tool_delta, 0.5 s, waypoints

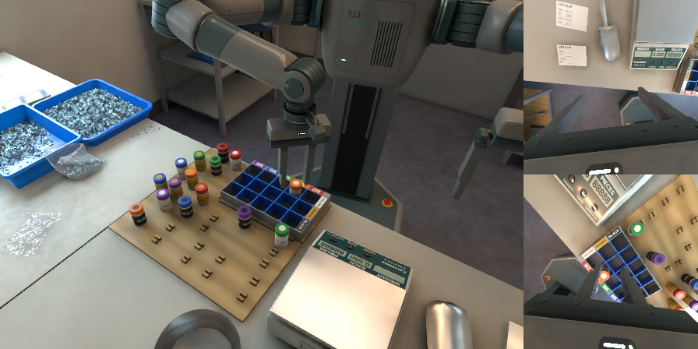R 78 577 627, 0 100 0, -99 0 -17, 45. L 421 452 435, 0 100 0, -93 0 36, 128. Base. Camera 689, 0 67 75, 100 0 0

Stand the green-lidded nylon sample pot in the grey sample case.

R602550515500500500500 L501500501 B500500500
